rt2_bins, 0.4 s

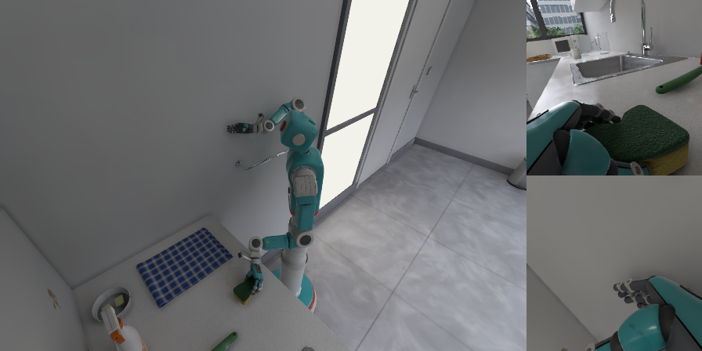R 332 -79 457, 46 88 10, 89 -46 2, 63, tips 10 -8 81, 14 69 82, 3 70 83, -8 70 80, -19 69 68. L 239 399 24, 46 59 -66, 69 -71 -15, 43, tips 11 -3 82, 14 -55 83, 2 -55 83, -8 -58 80, -19 -55 71. Camera 188 877 896, 1 -81 -58, -100 -4 3

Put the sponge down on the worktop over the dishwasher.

0 128 129 128 128 128 128 0 128 128 128 128 128 128 128 128 128 128 128 128 128 128 128 133 116 127 128 128 128 142 128 128 128 128 128 128 128 128 128 128 128 128 128 128 128
